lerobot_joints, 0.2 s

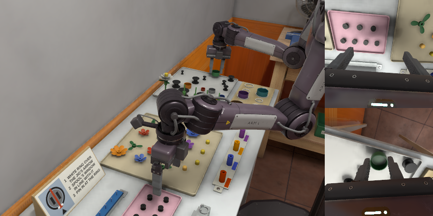R joints 13 5 13 83 16 -97 39, 501 -360 40, 0 0 -100, -93 -36 0, 38. L joints 7 1 45 101 -14 -107 -31, 380 481 91, 0 0 -100, 0 -100 0, 110. Torso joints 793. Base. Camera 149 1059 662, 35 -79 -51, -90 -43 5
{"right_j1.pos": 12.8, "right_j2.pos": 5.0, "right_j3.pos": 13.1, "right_j4.pos": 83.3, "right_j5.pos": 15.7, "right_j6.pos": -96.9, "right_j7.pos": 39.4, "right_grip.pos": 34, "left_j1.pos": 7.0, "left_j2.pos": 1.0, "left_j3.pos": 44.9, "left_j4.pos": 100.8, "left_j5.pos": -14.2, "left_j6.pos": -107.0, "left_j7.pos": -31.1, "left_grip.pos": 100, "t1.pos": 793.4, "forward.pos": 0.0, "left.pos": 0.0, "turn_left.pos": 0.0}

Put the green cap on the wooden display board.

{"right_j1.pos": 9.7, "right_j2.pos": 5.1, "right_j3.pos": 11.1, "right_j4.pos": 89.7, "right_j5.pos": 17.1, "right_j6.pos": -100.5, "right_j7.pos": 41.2, "right_grip.pos": 32, "left_j1.pos": 7.0, "left_j2.pos": 1.0, "left_j3.pos": 44.9, "left_j4.pos": 100.9, "left_j5.pos": -14.2, "left_j6.pos": -107.0, "left_j7.pos": -31.1, "left_grip.pos": 100, "t1.pos": 793.4, "forward.pos": 0.0, "left.pos": 0.0, "turn_left.pos": 0.0}
